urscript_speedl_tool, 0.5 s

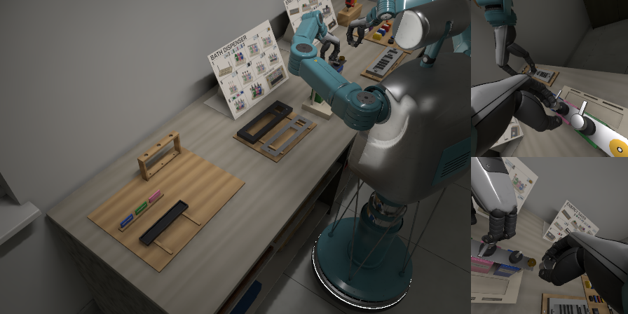R 528 895 1579, 0 100 0, -49 0 87, 14, tips 15 33 124, 24 62 125, 6 61 125. L 405 925 1500, 1 100 1, -87 1 -50, 29, tips 15 -24 125, 24 -68 125, 7 -69 124. Base. Camera 1139, 0 72 70, 100 -1 0

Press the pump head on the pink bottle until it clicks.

speedl(in_tool([0.000, 0.000, 0.000, 0.00, 0.00, 0.00]), a=5) # right
rq_move(254) # right
set_thumb([0.000, 0.000, 0.000]) # right
set_index([0.000, 0.000, 0.000]) # right
set_middle([0.000, 0.000, 0.000]) # right
speedl(in_tool([0.000, 0.000, 0.028, 0.00, 0.00, 0.00]), a=5) # left
rq_move(171) # left
set_thumb([0.000, 0.000, 0.000]) # left
set_index([0.000, -0.003, 0.002]) # left
set_middle([-0.001, -0.003, 0.002]) # left
set_base([0.000, 0.000, 0.000])
